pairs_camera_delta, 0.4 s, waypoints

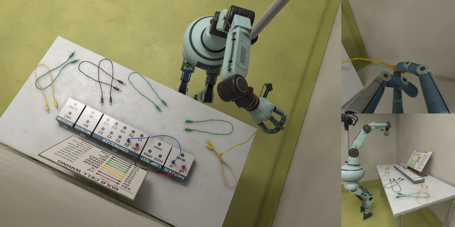R 387 40 1010, 76 48 44, 19 49 -85, 18, tips 0 28 100, 8 1 141, -14 5 144. Base. Camera 1531, 11 -30 -95

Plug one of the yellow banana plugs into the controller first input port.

position x=-105 y=-98 z=+13 rotation rx=+11.8 ry=+20.6 rz=+8.3 grip=-15 thumb thumb_x=+0 thumb_y=+0 thumb_z=+0 index index_x=-11 index_y=-1 index_z=-6 middle middle_x=+8 middle_y=-2 middle_z=-3 | base forward=+0 left=+0 turn_left=+0.0
